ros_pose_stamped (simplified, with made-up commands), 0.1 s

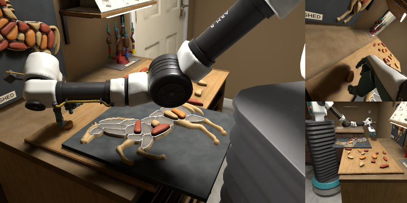R 490 -482 55, 0 0 -100, -28 -96 0, 39, tips 15 10 124, 15 84 125, 6 43 74, -10 40 66, -22 39 60. Base. Camera 354 239 471, -17 -86 -47, -98 20 -1
pose: {position: {x: 0.4903, y: -0.4824, z: 0.0546}, orientation: {x: -0.990, y: 0.141, z: 0.001, w: 0.001}}
gripper: {position: 0.0388}
thumb: {thumb_x: 0.0154, thumb_y: 0.0097, thumb_z: 0.1237}
index: {index_x: 0.0154, index_y: 0.0838, index_z: 0.1251}
middle: {middle_x: 0.0064, middle_y: 0.0432, middle_z: 0.0743}
ring: {ring_x: -0.0097, ring_y: 0.0399, ring_z: 0.0657}
little: {little_x: -0.0216, little_y: 0.0391, little_z: 0.0597}
base: {forward: 0.0000, left: 0.0000, turn_left: 0.000}

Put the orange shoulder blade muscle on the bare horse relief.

pose: {position: {x: 0.4906, y: -0.4831, z: 0.0529}, orientation: {x: -0.990, y: 0.138, z: 0.002, w: 0.001}}
gripper: {position: 0.0387}
index: {index_x: 0.0155, index_y: 0.0839, index_z: 0.1251}
middle: {middle_x: 0.0064, middle_y: 0.0432, middle_z: 0.0744}
ring: {ring_x: -0.0097, ring_y: 0.0398, ring_z: 0.0657}
little: {little_x: -0.0212, little_y: 0.0390, little_z: 0.0590}
base: {forward: 0.0001, left: 0.0001, turn_left: 0.000}
